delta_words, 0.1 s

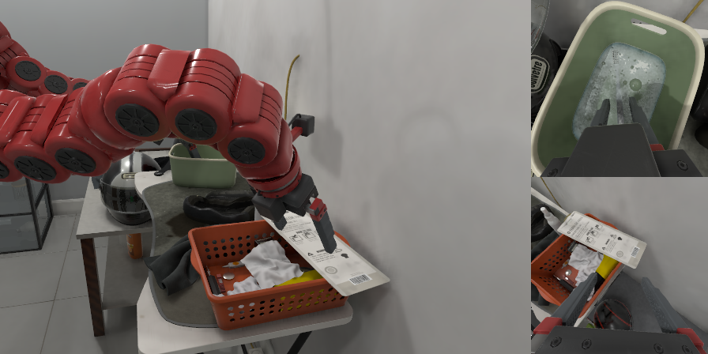R 76 303 513, 36 82 44, 77 1 -64, 80. L -181 477 1180, 35 92 18, 48 -1 -88, 34. Camera 525, 2 39 92, 100 -6 0

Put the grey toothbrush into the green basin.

R right 0 L up 14 near 1
